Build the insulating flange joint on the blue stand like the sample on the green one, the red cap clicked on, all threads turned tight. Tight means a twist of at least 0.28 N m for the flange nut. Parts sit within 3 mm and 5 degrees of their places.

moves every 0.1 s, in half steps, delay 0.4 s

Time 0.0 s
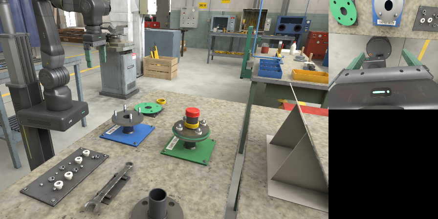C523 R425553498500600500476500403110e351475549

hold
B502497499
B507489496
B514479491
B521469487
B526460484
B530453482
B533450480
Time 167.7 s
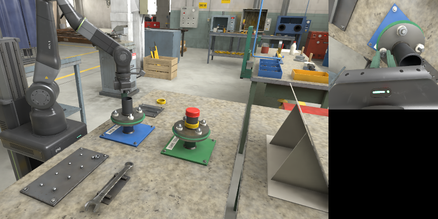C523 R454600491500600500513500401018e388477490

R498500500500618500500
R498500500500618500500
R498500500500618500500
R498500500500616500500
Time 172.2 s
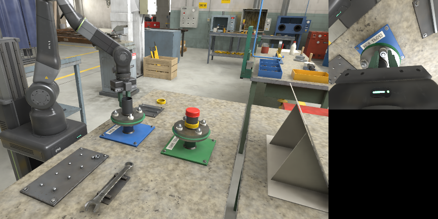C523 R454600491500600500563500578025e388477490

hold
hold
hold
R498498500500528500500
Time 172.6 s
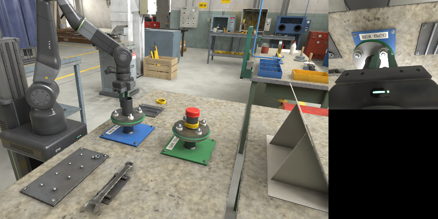C523 R454600491500600500538500593018e388477490

R498500500500574500500
R498500500500606500500
R498500500500616500500
R498500500500616500500
R498500500500618500500
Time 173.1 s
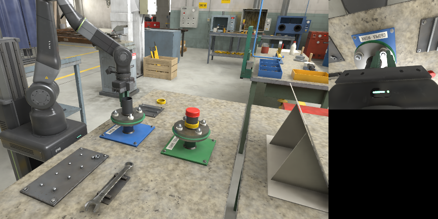C523 R454600491500600500561500579018e388477490

R498498500500618500500
R498498500500618500500
R498498500500618500500
R500498500500616500500
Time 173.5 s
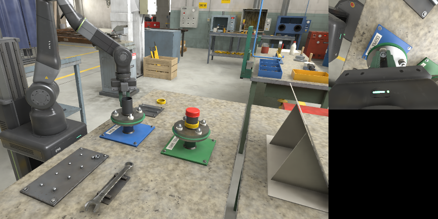C523 R454600491500600500600500502018e388477490

R500498500500616500500
R500498500500618500500
R500498500500618500500
R500498500500618500500
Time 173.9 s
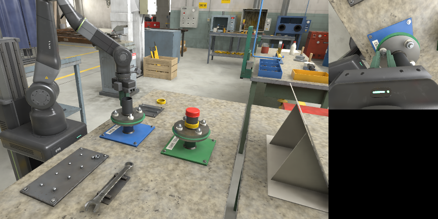C523 R454600491500600500564500423018e388477490

R500498500500616500500
R500498500500616500500
R500498500500618500500
R500498500500618500500
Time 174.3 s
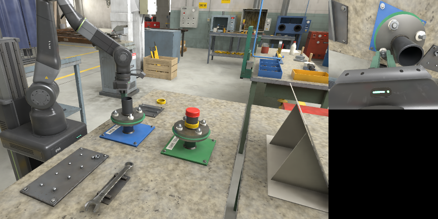C523 R454600491500600500480500402018e388477490

R500498498500618498500
R500498498500618498500
R500498498500616500500
R500498498500616500500
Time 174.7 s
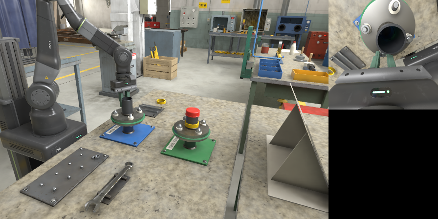C523 R454600491500600500411500455018e388477490

R498498498500608500500
R498498498500592500500
R498498498500564500510
R498498498500530500507
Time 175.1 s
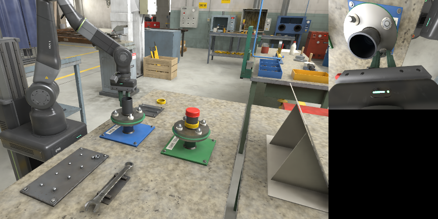C523 R454600491500600500409500541018e388477490

hold
hold
R500500500500472500500
R500500500500424500500
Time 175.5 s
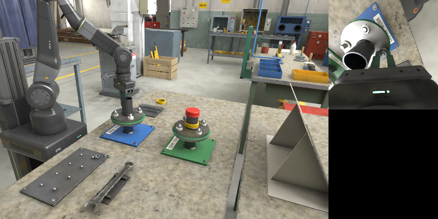C523 R454600491500600500439500579028e388477490

R500500500500392500500
R498500500500384500500
R498500498500384500500
R500498498500384500500
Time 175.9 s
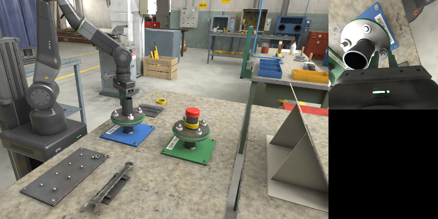C523 R454600491500600500420500560025e388477490

R500498498500382500500
R498500500500382500500
R498500500500382500500
R500500500500382500500
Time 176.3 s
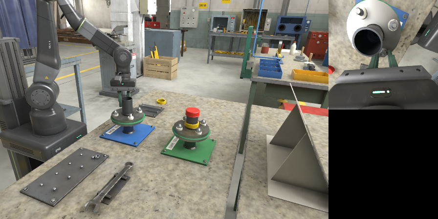C523 R454600491500600500403500476025e388477490

R500498498500384500500
R500498498500384500500
R498500498500382500500
R498500500500382500500
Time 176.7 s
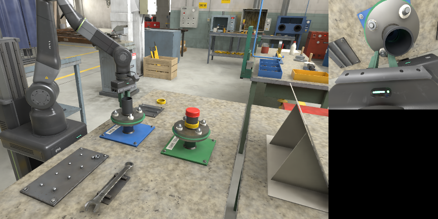C523 R454600491500600500459500409025e388477490

R500500500500384500500
R500500498500384500500
R498500498500382500500
R498498500500382500500
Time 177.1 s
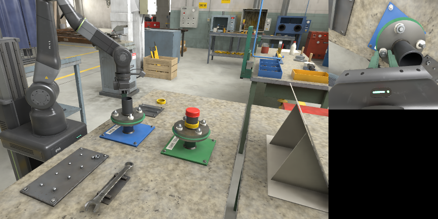C523 R454600491500600500545500411025e388477490

R500498500500382500500
R500500498500382500500
R500500498500384498500
R498498500500384498500
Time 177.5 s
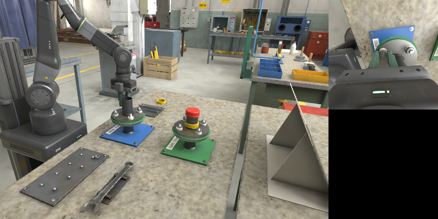C523 R454600491500600500598500480025e388477490

R498498500500392500500
R500500498500408500500
R500500498500436500500
R498500498500472500500
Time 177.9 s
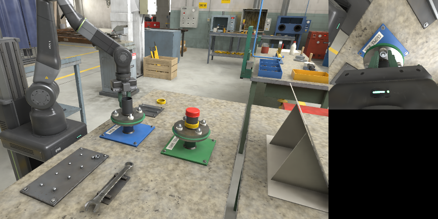C523 R454600491500600500577500564025e388477490

R498500500500494500500
hold
hold
R500498498500500500475
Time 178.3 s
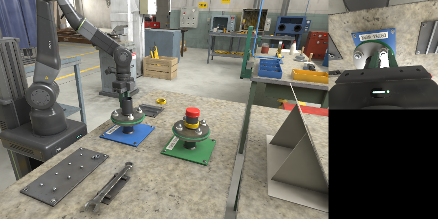C523 R454600491500600500538500592025e388477490

hold
hold
hold
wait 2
R498500500500528500500
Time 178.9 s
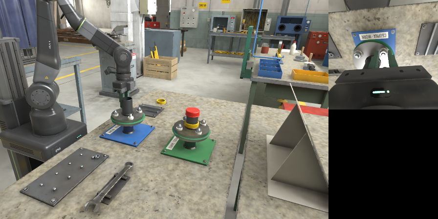C523 R454600491500600500538500593019e388477490

R498500500500574500500
R498500500500606500500
R498500498500616500500
R498500498500618500500
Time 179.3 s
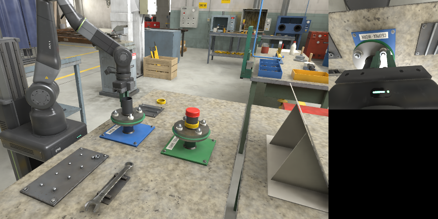C523 R454600491500600500546500589018e388477490

R498500500500618500500
R498500500500616500500
R498500500500616500500
R498500500500618500500
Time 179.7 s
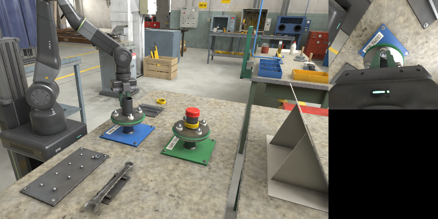C523 R454600491500600500597500524018e388477490

R500500500500618500500
R500500500500618500500
R500500500500618500500
R500500500500616500500
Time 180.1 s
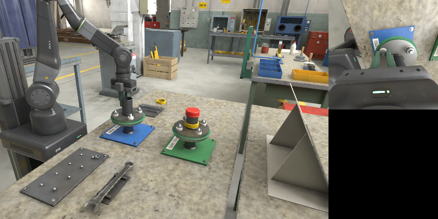C523 R454600491500600500580500439018e388477490

R500500500500616500500
R500500500500618500500
R500500500500618500500
R500500500500616500500
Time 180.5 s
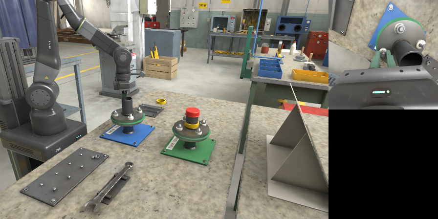C523 R454601491500600500502500400018e388477490

R500500500500616500500
R500500500500618500500
R500500500500618500500
R500500498500618500500
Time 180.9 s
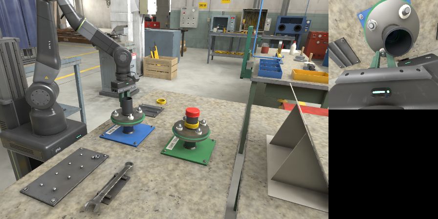C523 R454601491500600500423500436018e388477490

R498500498500618500500
R498500498500608500500
R498500500500592500500
R498500500500564500510
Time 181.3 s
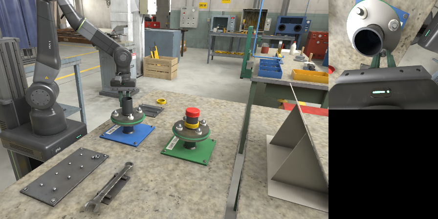C523 R454601491500600500402500520018e388477490

R500500500500528500507
hold
hold
hold
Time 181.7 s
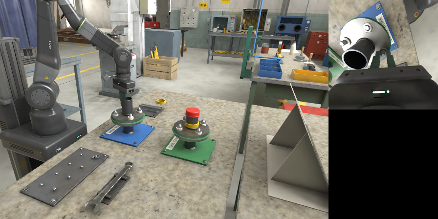C523 R454601491500600500437500578018e388477490

R498498498
R498498498500474500500
R498500498500426500500
R500500500500394500500
R500500500500384500500
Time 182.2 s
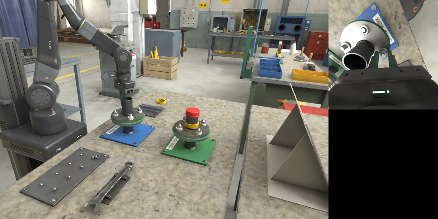C523 R455601491500600500439500579025e388478490

R498498498500382500500
R498498498500382500500
R500500498500382500500
R500500500500384500500
